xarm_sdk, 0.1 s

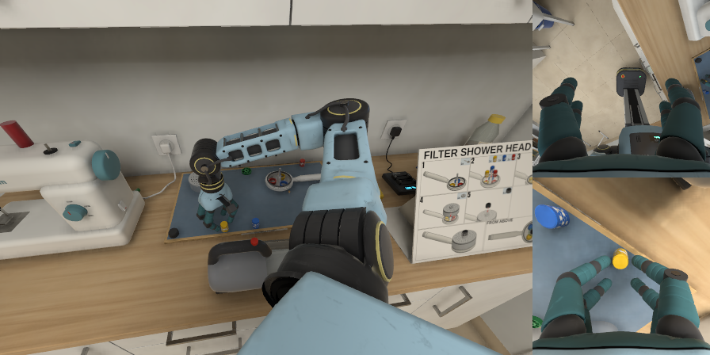R 383 -370 43, 0 0 -100, 37 93 0, 27, tips 19 -21 131, 19 22 131, -19 22 131, -19 -22 131. L 518 147 431, 0 0 -100, 0 -100 0, 112, tips 19 66 131, 19 -66 131, -19 -66 131, -19 66 131. Base. Head -64 40. Camera 91 -78 532, 33 -69 -64, -90 -44 0
right.set_servo_cartesian([383.3, -370.2, 42.7, 179.9, -0.1, 158.4])
right.set_gripper_position(204)
right.move_thumb(18.6, -21.5, 131.1)
right.move_index(18.6, 21.5, 131.1)
right.move_middle(-18.6, 21.5, 131.1)
right.move_ring(-18.6, -21.9, 131.1)
left.set_servo_cartesian([518.2, 146.8, 431.0, -179.9, 0.1, 0.0])
left.set_gripper_position(850)
left.move_thumb(18.6, 66.1, 131.0)
left.move_index(18.6, -66.1, 131.0)
left.move_middle(-18.6, -66.1, 131.0)
left.move_ring(-18.6, 66.1, 131.0)
base.move(0.0, 0.0, 0.0)
head.move(-64.0, 39.8)

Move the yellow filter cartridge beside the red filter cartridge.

right.set_servo_cartesian([383.3, -370.3, 39.8, 179.8, 0.0, 158.4])
right.set_gripper_position(143)
right.move_thumb(18.6, -16.6, 131.1)
right.move_index(18.6, 16.5, 131.1)
right.move_middle(-18.6, 16.5, 131.1)
right.move_ring(-18.6, -17.0, 131.1)
left.set_servo_cartesian([518.2, 146.7, 431.0, -180.0, 0.0, 0.0])
base.move(0.1, -0.1, 0.0)
head.move(-63.9, 39.8)
